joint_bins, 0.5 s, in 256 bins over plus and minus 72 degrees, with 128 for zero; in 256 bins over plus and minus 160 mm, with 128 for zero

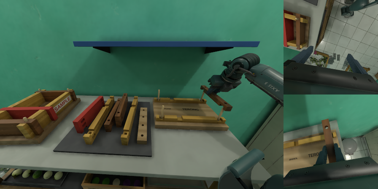R joints 142 97 -116 101 -107 87 28, 416 -584 990, 48 -23 -85, -44 -90 0, 23. L joints 156 56 -129 76 -61 116 -95, 401 422 1156, 0 -1 -100, -94 34 0, 110. Torso joints 283. Base. Camera 113 -36 1239, 81 -34 -47, -39 -92 0

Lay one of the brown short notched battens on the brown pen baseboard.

126 126 126 124 131 128 127 1 128 128 128 128 128 128 128 255 128 128 128 128
